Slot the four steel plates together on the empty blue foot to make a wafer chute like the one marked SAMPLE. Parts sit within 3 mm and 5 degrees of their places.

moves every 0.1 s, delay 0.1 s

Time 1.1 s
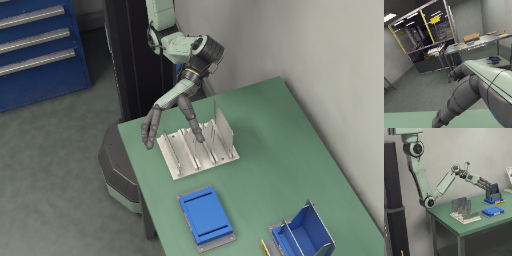C555 R488784442512558419402496482115t519487648i527625649m505626650r484626645e478805559

hold
R501502503501499500500t500503501i500496501m500496500r500496500
R503504508503499501500t500507501i500493501m500493500r500493500
R505508518507498502500t500510501i500490501m500490500r500490500
R509512527511496502500t500511500i500490500m500489500r500490500
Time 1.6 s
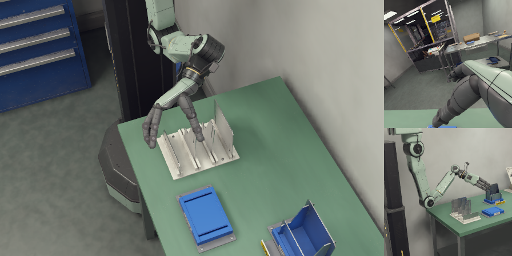C555 R489786445513560421402496481108t520492649i527619650m505621650r484621645e477805560

R511516534514494503500t500510500i500490500m500489500r500489500
R511518537516494503500t500510500i500490500m500489500r500489500
R512519537516494503500t500511500i500490500m500489500r500489500
R512519537516494503500t500512500i500490500m500489500r500489500
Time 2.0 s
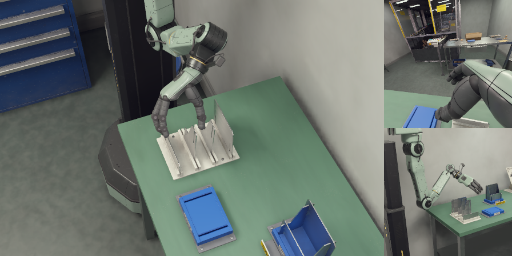C555 R494793460516576437404497473082t520505649i527606650m505606650r484607645e476806564

R511517534515494503500t500511500i500490500m500489500r500489500
R510515528513495503500t500510500i500490500m500489500r500489500
R507512521510496502500t500509500i500490500m500489500r500489500
R504507514506498501500t500509500i500489500m500489500r500489500
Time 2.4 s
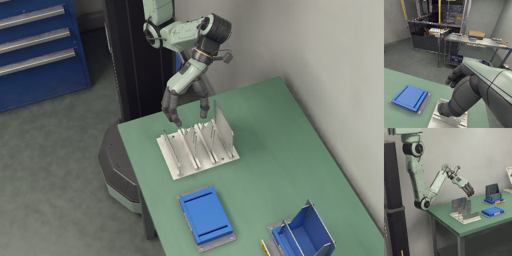C555 R499801475516587454406499465055t519519649i527593650m505592650r484593645e474806568

R502504507503499500500t500509500i500489500m500489500r500489500
R501501502t500510500i500493500m500495500r500495500
Rt500503500i500494500m500495500r500495500
R500500500t500504500r500498500
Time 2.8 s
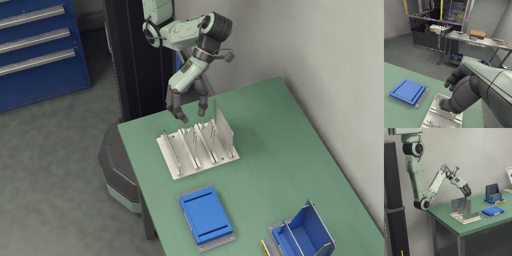C555 R500802478517589457407500463033t520530649i527581650m505581650r484582645e474806569

Rt500502499i500496499m500499499
Rt501511498i500494498m500497499
Rt500502500i500501500m500499500
Rm500500501
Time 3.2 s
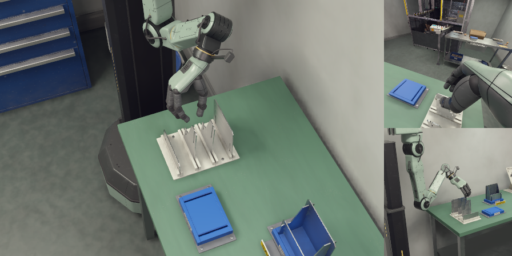C555 R500802478517589458407500463021t520537648i527575649m505578649r484580645e474806569

hold
R501503500501500500500i500501500
R502509500501499501500
R503517500502499501500
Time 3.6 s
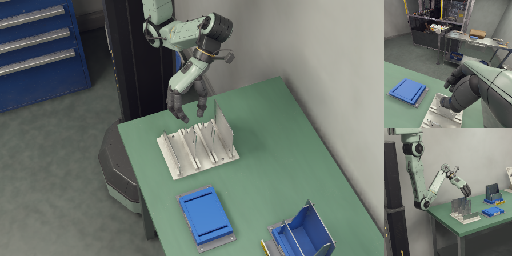C555 R500804478517589458407500463026t520534649i527579650m505579650r484580645e474806569

R504524501502500501500
R502526501502500501500
R500526500t500501500m500499500
R499524499t500504500i500496500m500496500r500496500
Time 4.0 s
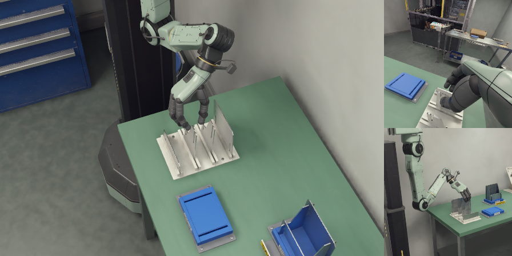C555 R501815478515591461407500463026t520534649i527579650m505579650r484580645e471806573

R499523500t500504499i500498499m500498499
R499522500t501510498i500494499m500497499r500496500
R498522500t500502500i500498500m500498500
R498518500t500501501i500497501m500496501r500496500
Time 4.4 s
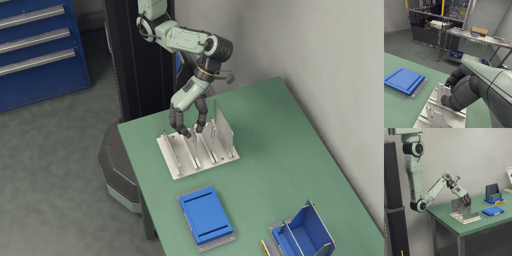C555 R501826478515591461407500463014t520541648i527574649m505575649r484575645e467806577

R499513500t499500501i500497500m500496500r500495500
R500507500t499503500i500495500m500495500r500495500
R500502500t500504500i500495500m500494500r500495500
Rt500504500i500496500r500495500
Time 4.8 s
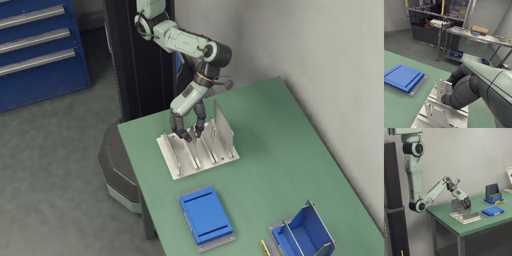C555 R500829478515591461407500463009t519542648i527570650m505569650r484570646e466806578

R500500500t500504500i500495500m500495500r500495500
Rt500504500i500495500m500494500r500495500
Rt500504500i500495500r500496500
Rt500503499i500498499m500499499r500496500
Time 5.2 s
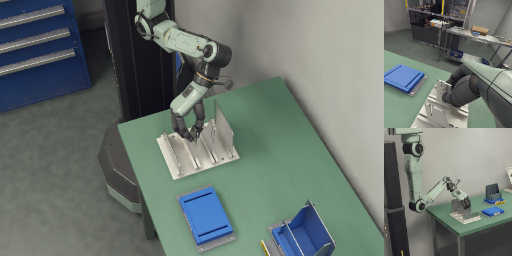C555 R500829478516591461407500463001t520545649i527565650m505565651r484564646e466806578

Rt501511496i500495497m500497497r500496500
Rt502518493i499492496m500495497
R500497500t502520492i499491496m501494497r500496498
R500492500t502519493i499490496m501493497r501496498
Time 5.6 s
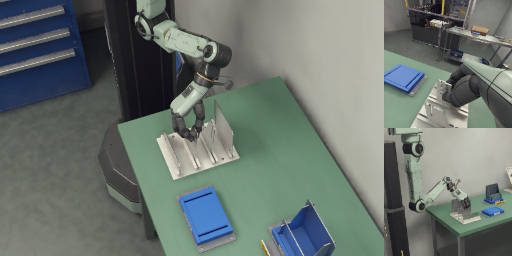C555 R500829478515591461407500462000t520547648i527564649m505565650r484561646e466806578

R500485500r501496498
R500479500
R500475500r500498499
R500475500
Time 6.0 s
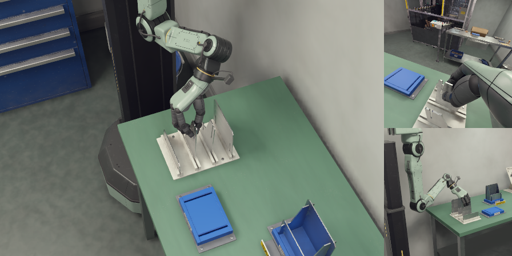C555 R500822478516591461407500462000t520548648i526564649m506564650r484559645e468806576

R500481500
R500488500
R500493500
hold
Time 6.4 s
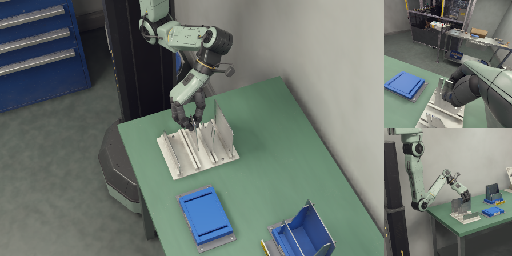C555 R500815478516591461407500463000t520548648i526565649m506564650r484558644e470806573

hold
hold
hold
R502499493500495500500
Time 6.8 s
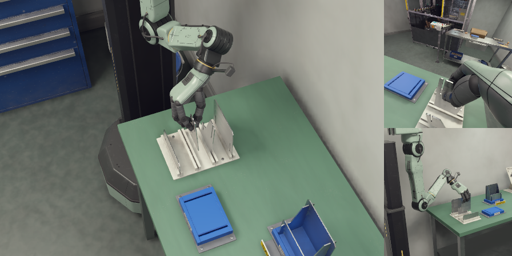C555 R500815478516591461407500463000t520548648i526565649m506564650r484558644e471806573

R504499485500490501500
R506500478499486502500i500489496r500501501
R508500473499483502500
R508500471499482502500
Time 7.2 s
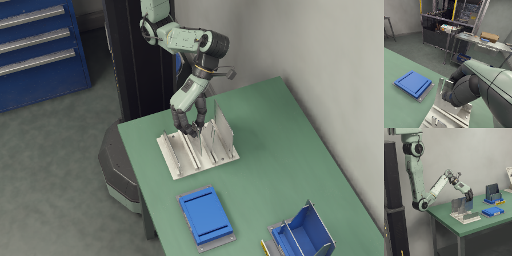C555 R503815469521591465417498445000t520548648i527565650m506564650r484559645e471806571

R508499471499482502500m500493496r500499500
R509499471498481501500
R509499470498481501500
R508499470498482502500
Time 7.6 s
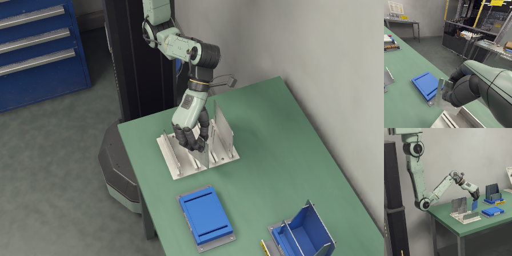C555 R507815456528592471436495424000t520548648i527565650m505564650r484558645e473806566

R508499471499482502500
R509500471499481502500
R509500470498481502500
R508499470498482501500
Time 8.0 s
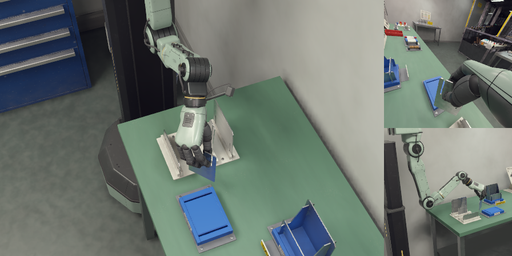C555 R511816445531592478457493410000t520548648i527565650m505564650r484558645e475805560

R508499470499482501500
R509499470499481502500
R509499470498481502500
R509499470498482502500
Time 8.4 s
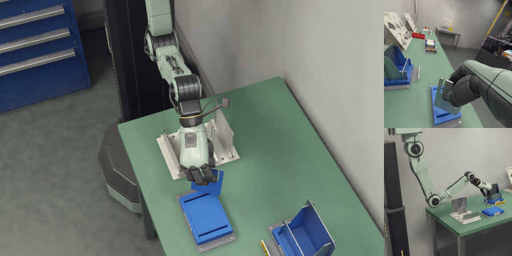C555 R515816430534593487487491401000t520548648i527565650m505564650r484558645e476801544

R509499470499482502500
R509499470499481501500
R509499470499481501500
R509498470499482502500
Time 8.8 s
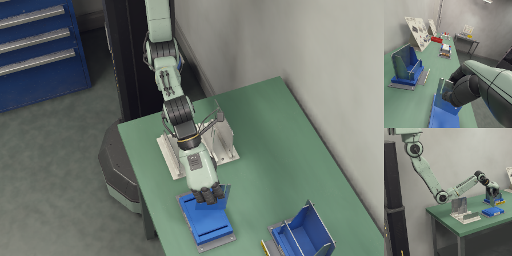C555 R518817419534594495512490401000t520548648i527565650m505564650r484558645e477797533

R509498472498483502500
R507499478498486501500t501517493r500501500
R505499486499491501500
R503498494500496500500
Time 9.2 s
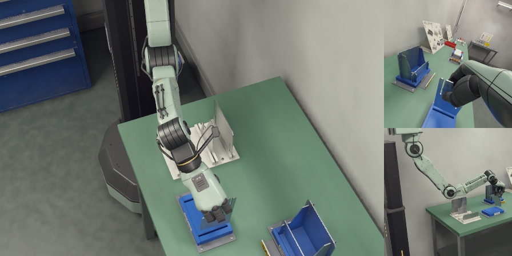C555 R521817408532595502535490407000t520548648i527565650m505564650r484559645e477788517

hold
hold
R500499500499500500500
hold
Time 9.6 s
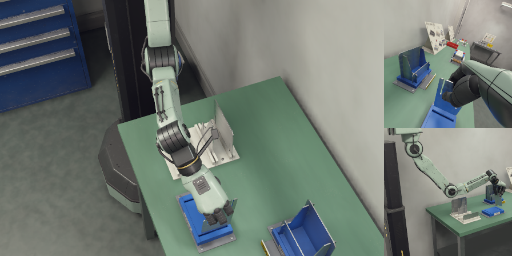C555 R522817407532595502537489408000t520548648i527565650m505564650r484559645e477787515

hold
hold
R498504500
R497509500499499500500
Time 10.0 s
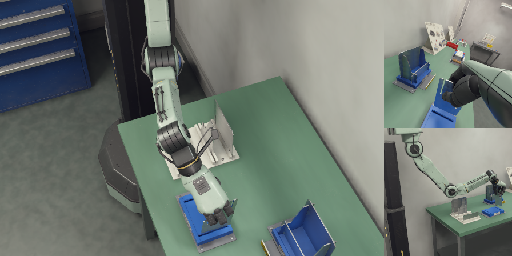C555 R522817407532595502537489408000t520548648i527565650m505564650r484559645e477787515

R497510501
R497509500
R498508500
R499508500
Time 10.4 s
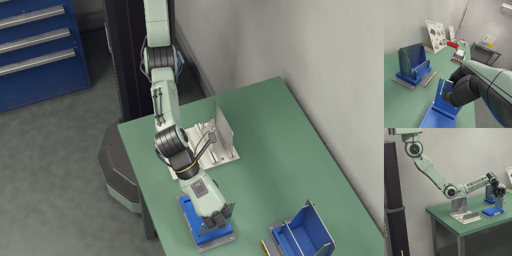C555 R521822407532595501538489408000t520548648i527565650m505564650r484559645e476787516

R502506502
R503504502
R498507500501500496500
R493508497503500492500
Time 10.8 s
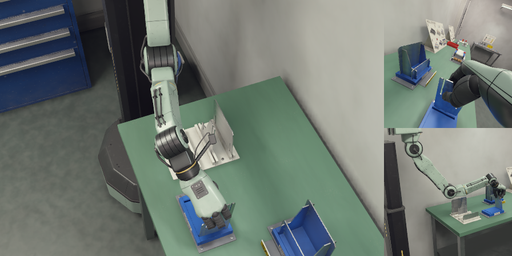C555 R521823407533594501538488408000t520548648i527565650m505564649r484559645e476788516

R494508498503500494500
hold
hold
hold
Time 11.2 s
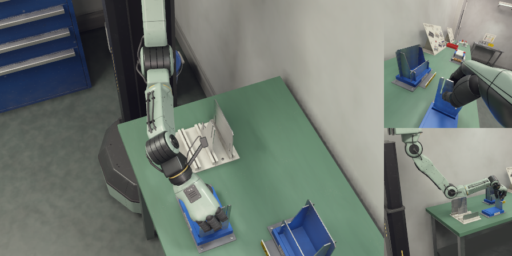C555 R519823406540592503537487408000t520548648i527565650m505564649r484559645e474787515

hold
hold
R502501501
R502496502
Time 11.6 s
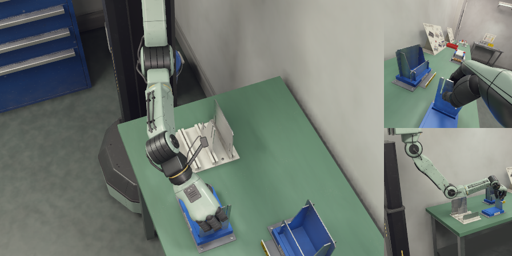C555 R519823406540592503537487408000t520548648i527565650m505564649r484559645e474787515

R502490501
R500484500
R499484500
R499490501
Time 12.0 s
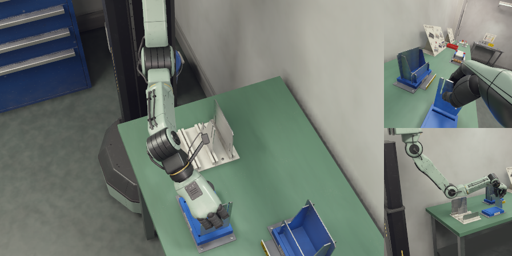C555 R519819407540592503537488408000t520548648i527565650m505564649r484559645e474787515

R500494500
R501498500501499500500
hold
R499499500500500500500
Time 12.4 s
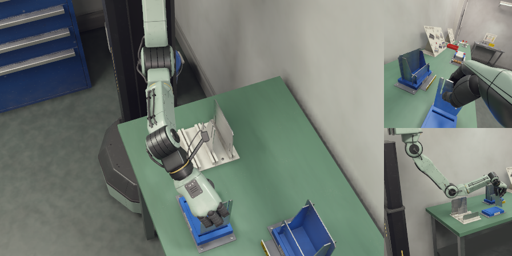C555 R520817407539592505538488408000t520548648i527565650m505564649r484559645e474786514

R499498500
hold
hold
R502504501498500502500
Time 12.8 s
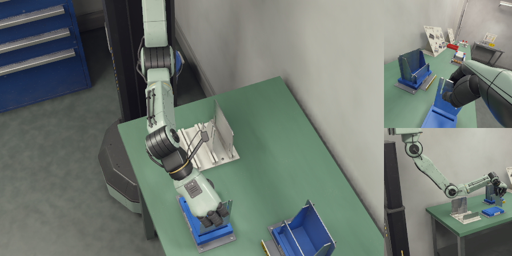C555 R519817407540592504537488408000t520548648i527565650m505564649r484559645e474786514

R503508501497500505500
R503509502497500505500
R503508501497500504500
R502508501498500503500t500517494i500488495
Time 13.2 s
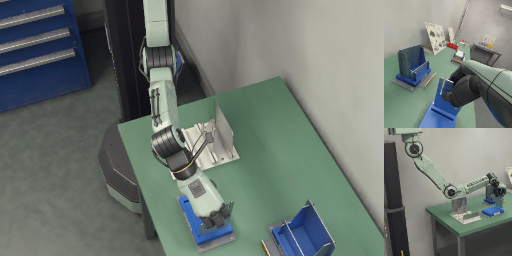C555 R520821407533594500538487409000t520548648i527565650m505564649r484559645e476788517

R501508501
R502507501
R502506502500500499500
R498508500502500495500
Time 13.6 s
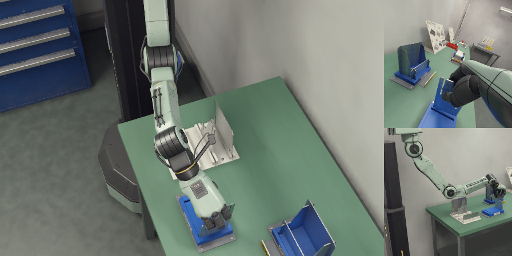C555 R521823407533594499538485409000t520548648i528564650m505564649r484559645e476788517

R493510498504500492500
R495509498
R498508500502500498500
hold
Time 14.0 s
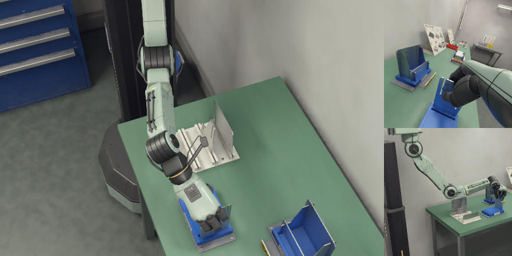C555 R519824406540592501537485408000t520548648i528564650m505564649r484559645e474787516

hold
hold
R501502501
R501497501
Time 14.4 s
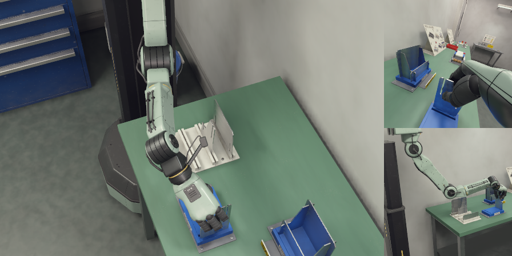C555 R519824406541591502537485408000t520548648i528564650m505564649r484559645e474787516

R501491500
R501484500
R500483501
R499489501
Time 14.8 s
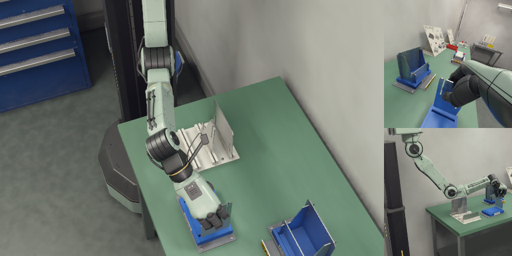C555 R520819406540592502537486408000t520548648i528564650m505564650r484559645e474787516

R499494500
hold
hold
hold
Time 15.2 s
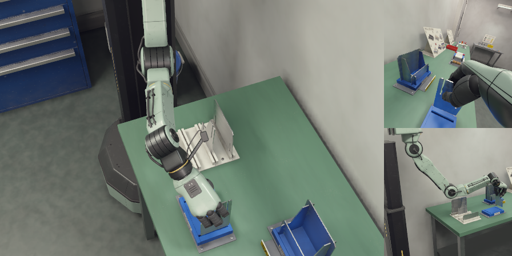C555 R519817406540592502537486408000t520548648i528564650m505564650r484559645e474787515

hold
R502504501499501503500
R504509502498502506500
R505510502498502506500
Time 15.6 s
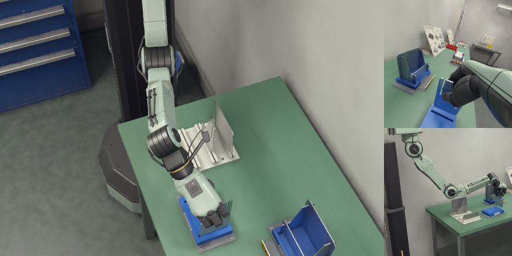C555 R520819406537593501536487408000t520548648i528564650m505564650r484559645e474787515

R504507502498502505500
R502507501499501503500
R500508500
R501507501
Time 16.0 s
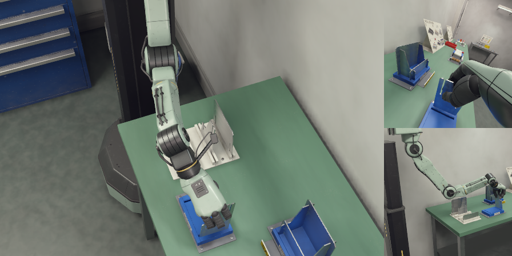C555 R521823407532595499535487407000t520548648i528564650m505564650r484559645e477788518

R502507502
R499508500502500496500
R494510498504500492500
R494510499
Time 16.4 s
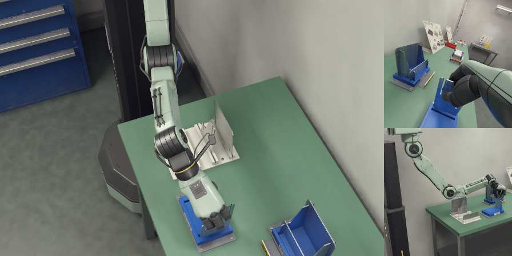C555 R520823406536593499534486407000t520548648i528564649m505564649r484559645e476788517

hold
R501508502501500500500
hold
hold
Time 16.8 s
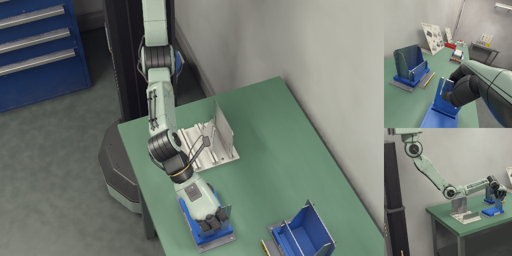C555 R519824406539592501534486407000t520548648i528564649m505564649r484559645e474788517

R501503501
R502498501
R502491501
R501485501
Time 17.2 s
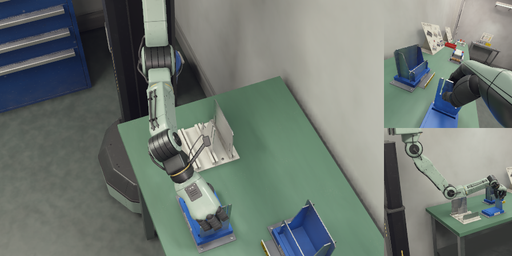C555 R520823406539592501534487407000t520548648i528564649m505564650r484559645e474788517

R499484500
R499488500
R499494500
hold
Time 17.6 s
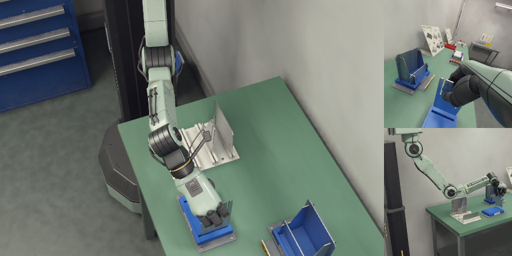C555 R520818407539592501534487407000t519548648i528564649m505564650r484559645e475788516

hold
hold
hold
hold
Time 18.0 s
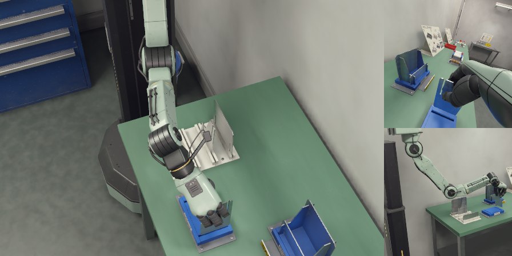C555 R520818406539592501534487407000t519548648i528564649m505564650r484559645e475787516

R502503500499500503500
R504507501498500505500
R504508502498499505500
R503507502498499505500r500499500
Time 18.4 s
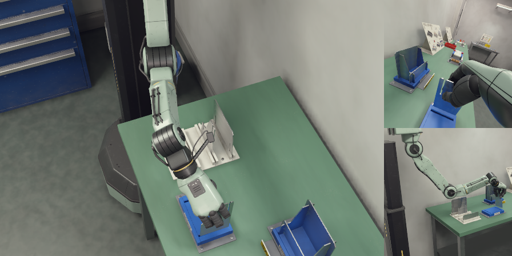C555 R520820407535594500535487407000t519548648i528564649m505564650r484559645e476788517

R502508501
R501509501
R502506501
R502506502
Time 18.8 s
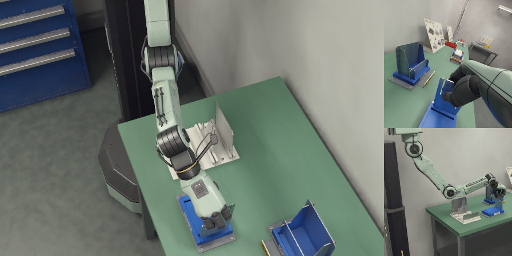C555 R521823407532595499536487408000t520548648i528564649m505564650r484559645e477788518

R498508500502500496500
R494509498504500492500
R494509498504500494500
hold
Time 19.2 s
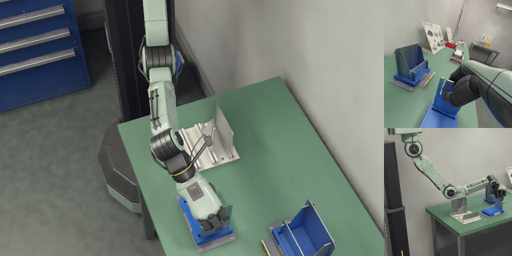C555 R520824406539592501535486407000t520548648i528564649m505564649r484559645e475788517

hold
hold
hold
R500502501
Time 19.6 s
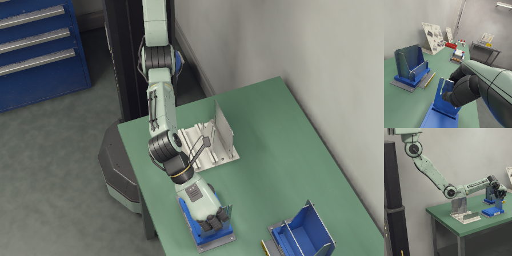C555 R520824406539592502535487407000t520548648i528564649m505564649r484559645e474788516

R500497501
R500490500
R500484500
R500484501
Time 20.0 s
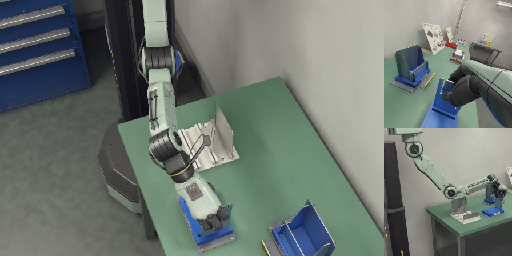C555 R520820406539592502535488407000t520548648i528564649m505564650r484559645e475787516

R500488501
R500494500
hold
hold
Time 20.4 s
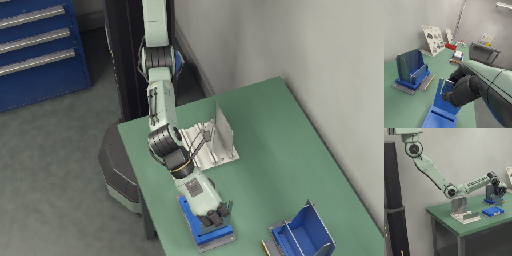C555 R520817406539592502535487407000t520548648i528564649m505564650r484559645e475787515

hold
hold
R500504503499500503500
R502509505498501505500
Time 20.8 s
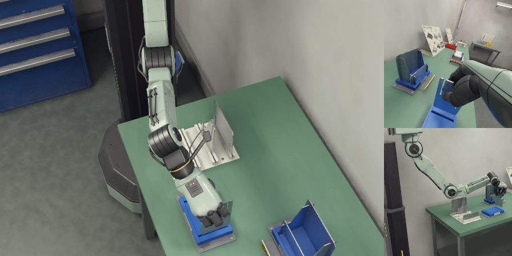C555 R519818407537593502535488407000t520548648i528564649m505564650r484559645e475787516

R503510506498501506500
R502508505498500505500
R501508503
R500509501499500501500
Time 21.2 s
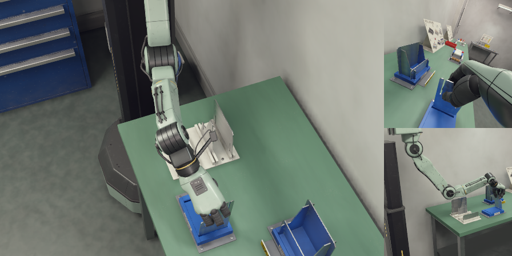C555 R520822408531595499535488407000t520548648i528564649m505564650r484559645e476789518

R501507501
R502504501500500499500
R498502499502500496500
R492503497503500493500
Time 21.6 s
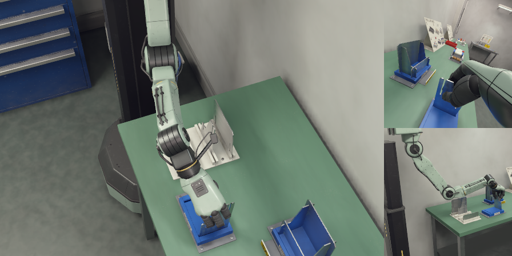C555 R520825409533594500535488407000t519548648i528564649m505564650r484559645e476790519

R492501498502500494500
hold
R500499500
hold
